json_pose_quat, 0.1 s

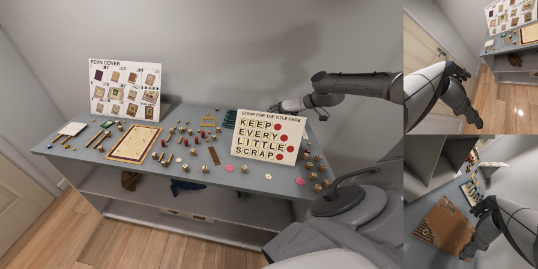R 522 -718 47, 36 -22 -91, 63 77 7, 97, tips 9 -5 134, 25 108 135, 7 108 136, -11 109 131. L 424 497 302, 0 0 -100, -100 0 0, 104, tips 9 10 133, 25 -112 135, 7 -113 135, -11 -113 131. Base. Head -29 41. Camera 126 -41 536, 66 -36 -66, -48 -88 0
{"right": {"position": [0.522, -0.718, 0.047], "rotation": [0.213, 0.335, 0.917, -0.042], "gripper": 0.097, "thumb": [0.009, -0.005, 0.134], "index": [0.025, 0.108, 0.135], "middle": [0.007, 0.108, 0.136], "ring": [-0.011, 0.109, 0.131]}, "left": {"position": [0.424, 0.497, 0.302], "rotation": [0.001, 0.707, -0.707, -0.001], "gripper": 0.104, "thumb": [0.009, 0.010, 0.133], "index": [0.025, -0.112, 0.135], "middle": [0.007, -0.113, 0.135], "ring": [-0.011, -0.113, 0.131]}, "base": [0.000, 0.000, 0.000], "head": [-0.503, 0.722]}

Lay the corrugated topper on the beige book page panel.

{"right": {"position": [0.522, -0.717, 0.047], "ring": [-0.011, 0.109, 0.132]}, "left": {"rotation": [0.001, 0.707, -0.707, 0.000]}}
